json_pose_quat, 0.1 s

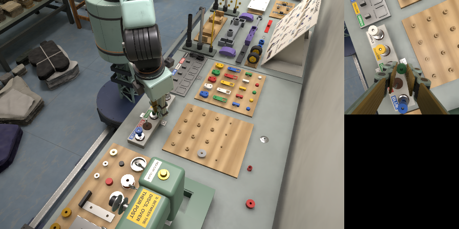R 510 -512 874, -1 20 -98, 87 -49 -11, 24. Base. Camera 817 -1062 1590, -27 59 -76, 91 42 0
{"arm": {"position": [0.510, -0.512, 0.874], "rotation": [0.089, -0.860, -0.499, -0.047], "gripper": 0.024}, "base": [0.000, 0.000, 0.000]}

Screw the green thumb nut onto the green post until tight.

{"arm": {"position": [0.501, -0.508, 0.882], "rotation": [0.055, -0.778, -0.624, -0.038], "gripper": 0.021}}
